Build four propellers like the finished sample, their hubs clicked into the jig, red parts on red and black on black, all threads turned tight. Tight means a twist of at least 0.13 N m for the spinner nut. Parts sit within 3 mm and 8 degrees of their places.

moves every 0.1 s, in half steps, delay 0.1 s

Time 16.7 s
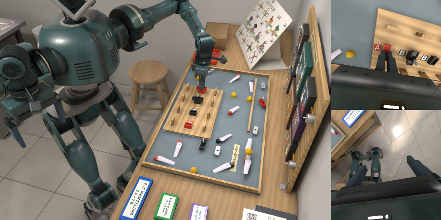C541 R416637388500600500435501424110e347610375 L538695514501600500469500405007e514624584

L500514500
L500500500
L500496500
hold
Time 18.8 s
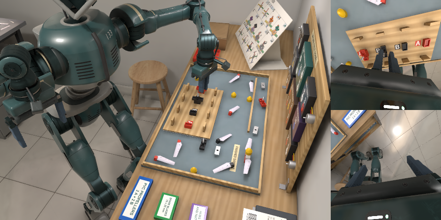C541 R416637388500600500435500424110e347610375 L536682487500600500427500431016e533625563

L490504368500580500500
L490506368498580500500
L490510370498578500500
L490512372498576500500
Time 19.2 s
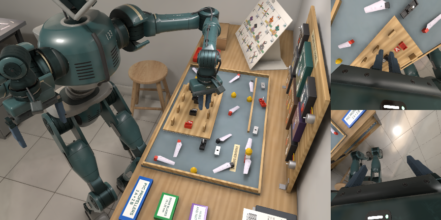C541 R416637388500600500435500424110e347610375 L533683460500600501401500483016e543625534

L491518386498564500500
L493524408498546500500e489508407
L498528442498524500500e489508441
L500528470498510500500e494512470
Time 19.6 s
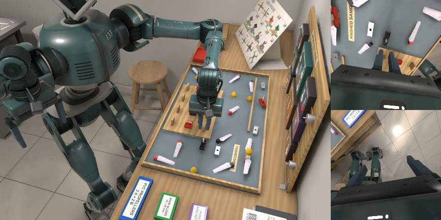C541 R416637388500600500435500424110e347610375 L531686436500600501404500528016e542627511

L501520492e500506494
Re502506500 Le500502500
hold
hold
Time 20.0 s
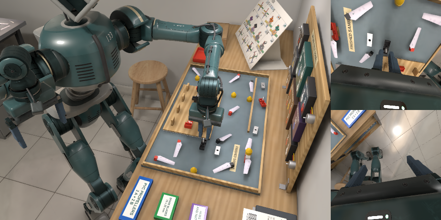C541 R416638388500600501435500424110e348611375 L531690432500600500406500533016e541628507

L500504502
L500502500
L500502500
L500502500
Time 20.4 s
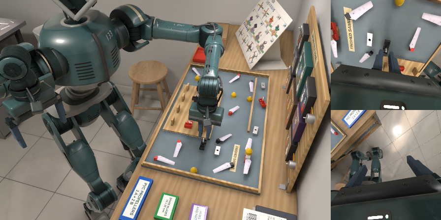C541 R416637388500600500435500424110e347610375 L531690432500600500405500533016e541628507

hold
hold
hold
L500520500500500498500
L498540500
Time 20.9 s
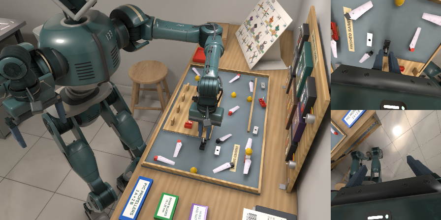C541 R416637388500600500435500424110e347610375 L531690432500600500405500533016e541628507

L498548500
L500542500498500500500
L500526500
hold
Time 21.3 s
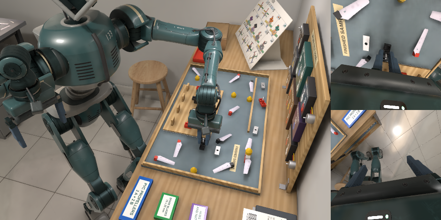C541 R416637388500600500435500424110e347610375 L531699432501600500405501533016e541633507

hold
L500500500500500500484
hold
hold
hold
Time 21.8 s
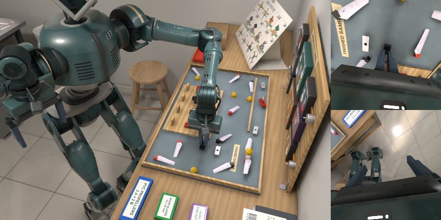C541 R416637388500600500435500424110e347610375 L531700432501600499405501533007e541633507

hold
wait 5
L498478504500494500500
L497458514500482500500
L495444542500450500500
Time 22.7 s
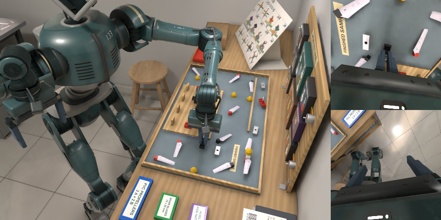C541 R416637388500600500435500424110e347610375 L531697433501600499405501530007e541633507

L492446575502416500500e511474567
L487456597502394500500e509478588
L484470606502386500500e503486596
L484482610502384502500e496492603
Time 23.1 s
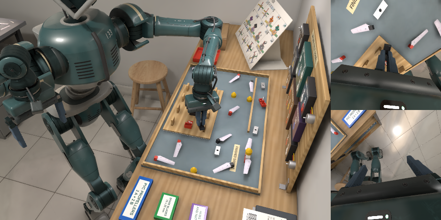C541 R416637389500600500435500424110e347609375 L529687449501600500405501469007e543628521

L486488609500386502500e488492607
L486500603500398500500
L487516587502414500500
L490526555502446502500
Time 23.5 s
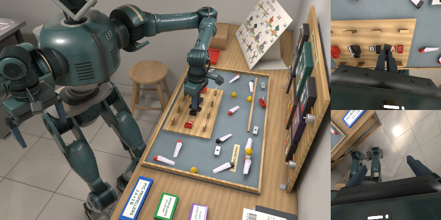C541 R416638388500600501435500424110e347610375 L526685468501600499446500416007e541626543

L496532526502476502500
L499522508
hold
hold
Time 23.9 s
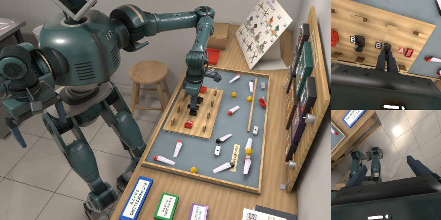C541 R416637388500600500435500424110e347610375 L525691476500600501469501405007e539628550

hold
L502506500
L502514498498498498500
L500516500
L498516500500500500500
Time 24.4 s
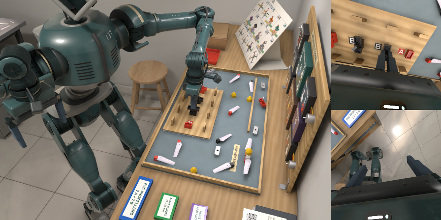C541 R416637388500600500435500424110e347610375 L525692476500600500470500405007e539629550

L500518500
L500520500
L500522500
L500530500
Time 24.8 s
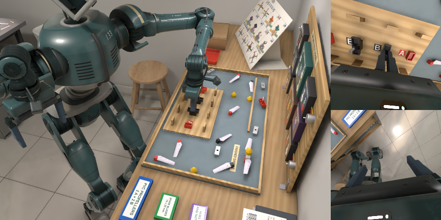C541 R416637389500600500435500424110e347610375 L525695476501600500469500405007e539630549

L500532500
L500528500
L500514500
L500500500
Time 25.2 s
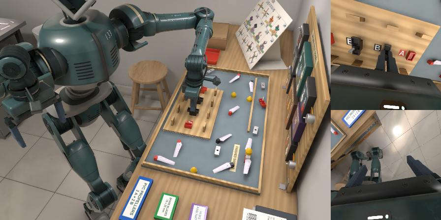C541 R416637389500600500435500424110e347610375 L525695476501600500469500405007e539630549

L500498500
hold
hold
hold
L500496500500500500510
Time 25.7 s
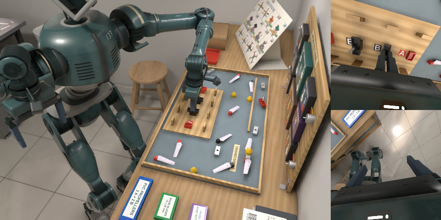C541 R416637388500600500435500424110e347610375 L525695476500600500469500405007e539630550

L500496500500500500509
hold
hold
L500498500
L500484500
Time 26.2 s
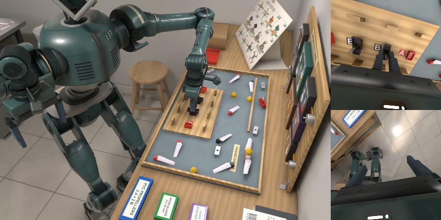C541 R416637388500600500435500424110e347610375 L525694476500600500469500405016e539630550

L502466500
L512452501
L527450506500498500500
L561460513500492500500e492482525
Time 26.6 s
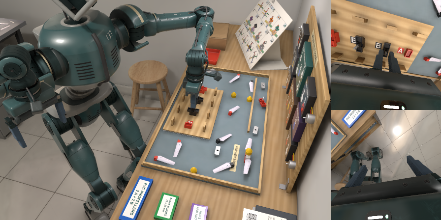C541 R416637388500600500435500424110e347610375 L526688476500600500469500405016e538628550

L596474521500488502507e490484527
L616488525500484502500
L622496527500482500500
L624500527500482498500
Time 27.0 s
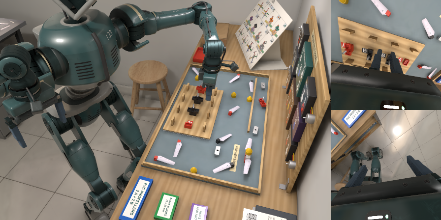C541 R416637388500600500435500424110e347610375 L540682479500600500475500403023e537625555

L626502526500482498500
L626506526500482500500
L626508526500482500500
L624510527500482498500e517498461
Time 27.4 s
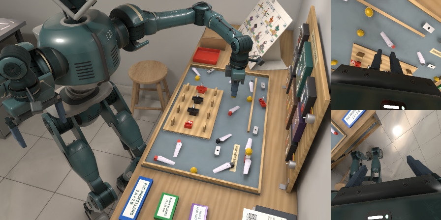C541 R416637388500600500435500424110e347610375 L570682485499600500490499401023e537626554

L620512525500482498500
L606518522500486498500
L588526517502490498500
L557530510
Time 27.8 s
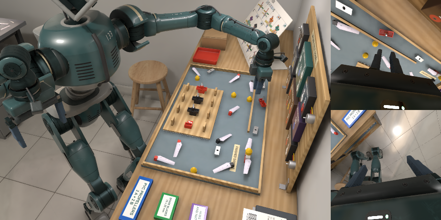C541 R416637388500600500435500424110e347610375 L594685491499600499502499400023e541626544

L526528502
L508518499500500498500
hold
L500502500
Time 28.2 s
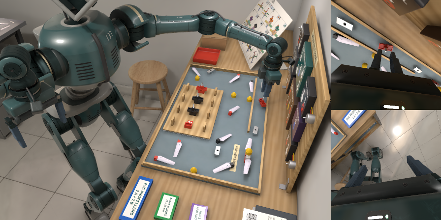C541 R416637388500600500435500424110e347610375 L602690492500600500504500400023e542628538

hold
L500504500
L500520500
L498540500500500498500
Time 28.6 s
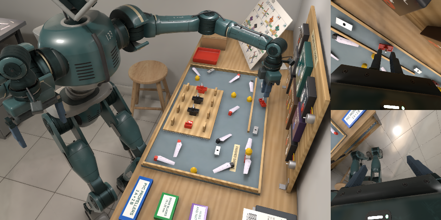C541 R416637388500600500435500424110e347610375 L602690493500600500504500400023e542628538

L498550500
L500544500
L500526498
hold
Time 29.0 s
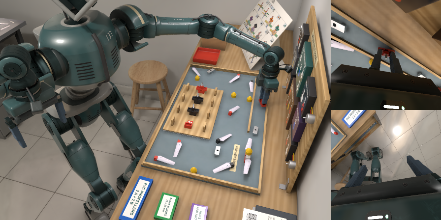C541 R416637388500600500435500424110e347610375 L602700493501600500504500400023e542632538

L500500500
hold
L500500502502500500477
hold
hold
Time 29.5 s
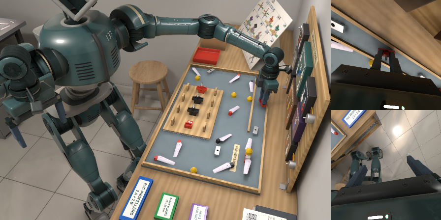C541 R416637388500600500435500424110e347610375 L601700493501600500504500400016e542632537

hold
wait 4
L496484498
L485468493500504500500
L456458479498524500500e494476533
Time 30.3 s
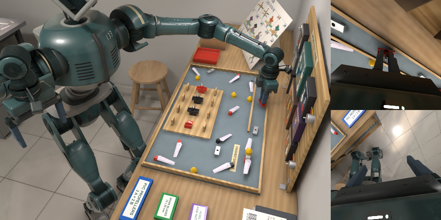C541 R416637388500600500435500424110e347610375 L601699492501600501504501400013e542632538

L421462466500546500500
L396468456500566500500
L386478451500580502500
L382484449500586502500
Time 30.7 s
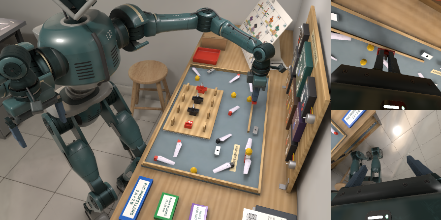C541 R416637388500600500435500424110e347610375 L590692487502600500482500402013e540628546

L380486449500588502500
L380488449500590502500e502490498
L378490449500590502500
L378490447500590502500
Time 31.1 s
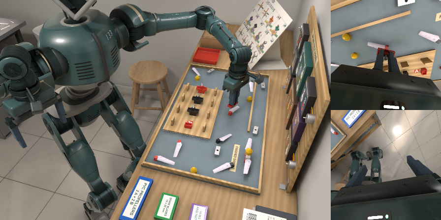C541 R416637388500600500435500424110e347610375 L562688476501600499423501436013e539627548

L380492447500588502500
L382496449500586502500
L386500451500582502500
L398506456502566502500e511500435
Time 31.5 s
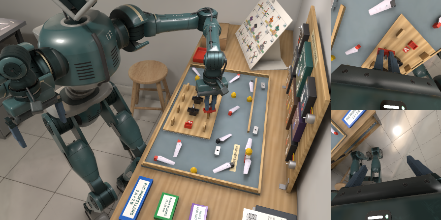C541 R416637388500600500435500424110e347610375 L537686465501600499400501495013e541627541

L417514464500546500500
L450522478500524500500
L477526490
L494518496
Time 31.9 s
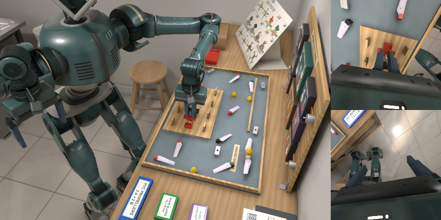C541 R416637388500600500435500424110e347610375 L520688458501600500405501530013e543628529

hold
R500500500
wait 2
L500502500
L500506498
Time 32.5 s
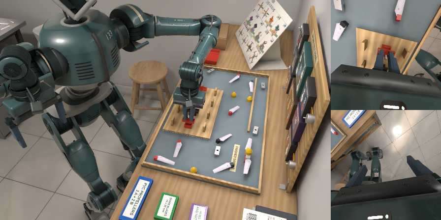C541 R416637388500600500435500424110e347610375 L519691457500600500405500531013e543629528

L500512498
L500514500
L500518500
L500520500
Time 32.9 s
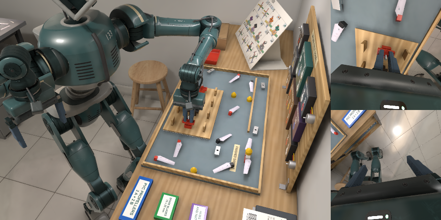C541 R416637388500600500435500424110e347610375 L519693457500600500405500531013e543630528

L500524500
L500528500
L500530500
L500528500
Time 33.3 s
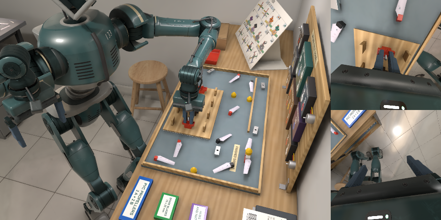C541 R416637389500600500435500424110e347610375 L518695457501600500405501531013e543631528

L500512500
L500498500
L500496500
hold
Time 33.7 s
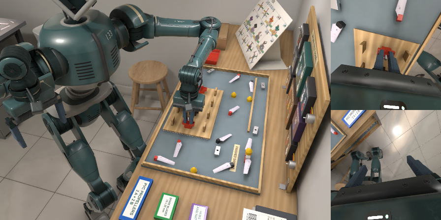C541 R416638388500600500435500424110e347610375 L518695457501600500405501531013e543631528

hold
hold
L500496500500500500510
hold
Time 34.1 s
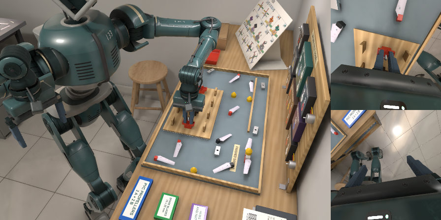C541 R416637388500600500435500424110e347610375 L518695457500600500405500531013e543631528

hold
hold
L500496500
L500480500
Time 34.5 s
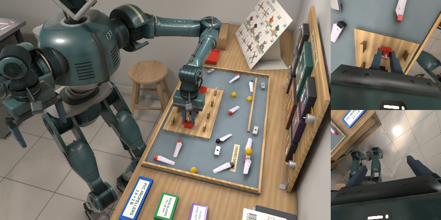C541 R416637388500600500435500424110e347610375 L519694457500600500405501531023e543631528

L495464492502500500500
L483462465510498497500
L469470436518496495503e495482388
L460496423522494494500e486488369
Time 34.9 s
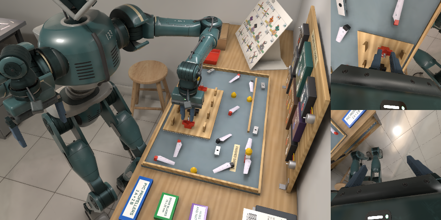C541 R416637389500600500435500424110e347610375 L516688452501600504405500530023e543629523

L460518427522494494500
L474532452514496497500
L488532477506498498500
L498524494
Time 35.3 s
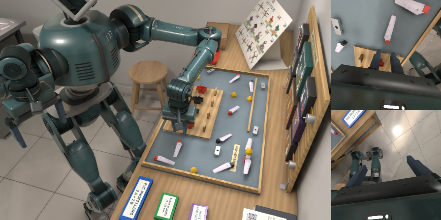C541 R416637388500600500435500424110e347610375 L510691439504598517404500527026e539628499

hold
hold
hold
L500518500
L500536500
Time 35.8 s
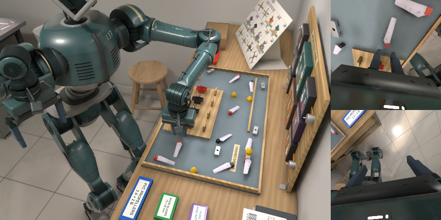C541 R416637388500600500435500424110e347610375 L509693439505598517404500526026e539630498

L500544500
L500540500
L498524500
hold
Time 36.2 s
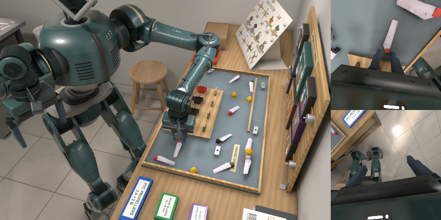C541 R416637388500600500435500424110e347610375 L509700439505598517404500526026e538634497

hold
L500500500500500500474
hold
hold
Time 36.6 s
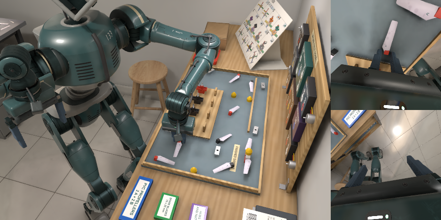C541 R416637388500600500435500424110e347610375 L509702439505598517404500527025e538635497

hold
hold
hold
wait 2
L502482502498492500500
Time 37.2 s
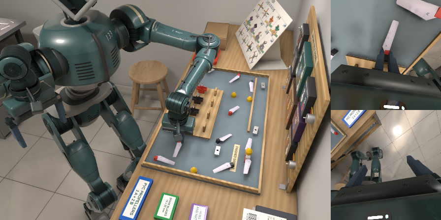C541 R416637388500600500435500424110e347610375 L509702439505598517404500527011e538635497

L502464504498480500500
L505450510494452500500
L507448517492424501500e515478543
L516450527490406499500e519478563
